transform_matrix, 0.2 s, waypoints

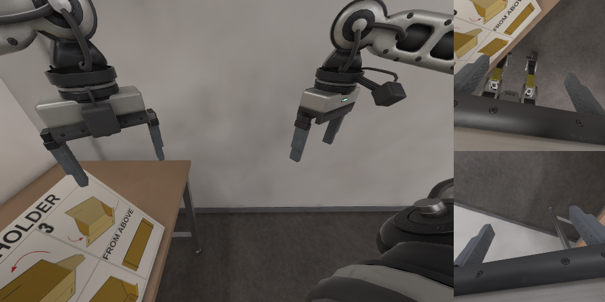R 263 -378 319, 0 0 -100, 0 100 0, 110. L 403 -29 332, 0 0 -100, 0 -100 0, 110. Base. Camera 114 -50 515, 68 -46 -56, -56 -83 0
right matrix: -1.000 0.000 -0.001 0.263 0.000 1.000 0.000 -0.378 0.001 0.000 -1.000 0.319; gripper: 0.110
left matrix: 1.000 0.000 0.000 0.403 0.000 -1.000 0.000 -0.029 0.000 0.000 -1.000 0.332; gripper: 0.110
base: 0.000 0.000 0.000

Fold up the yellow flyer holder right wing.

left matrix: 1.000 0.000 0.000 0.403 0.000 -1.000 0.000 -0.028 0.000 0.000 -1.000 0.332
base: 0.000 0.000 0.156
